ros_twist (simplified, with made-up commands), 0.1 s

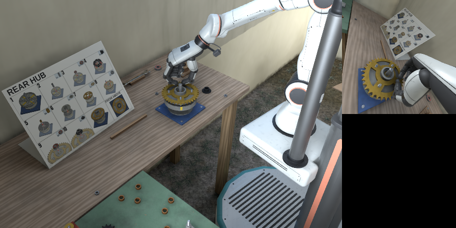R 471 259 92, 3 5 -100, 56 83 6, 2, tips 24 49 155, 26 84 157, 9 62 105, -14 57 93, -30 55 84. Base. Camera -482 1052 957, 61 -47 -64, -62 -78 -1

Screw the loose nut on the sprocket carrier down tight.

twist: {linear: {x: 0.026, y: -0.016, z: 0.002}, angular: {x: 0.03, y: -0.02, z: 0.22}}
gripper: {position: 0.002}
thumb: {thumb_x: 0.000, thumb_y: 0.000, thumb_z: 0.000}
index: {index_x: 0.000, index_y: 0.000, index_z: 0.000}
middle: {middle_x: 0.000, middle_y: 0.000, middle_z: 0.000}
ring: {ring_x: 0.000, ring_y: 0.000, ring_z: 0.000}
little: {little_x: 0.000, little_y: 0.000, little_z: 0.000}
cmd_vel: {linear: {x: 0.000, y: 0.000}, angular: {z: 0.00}}
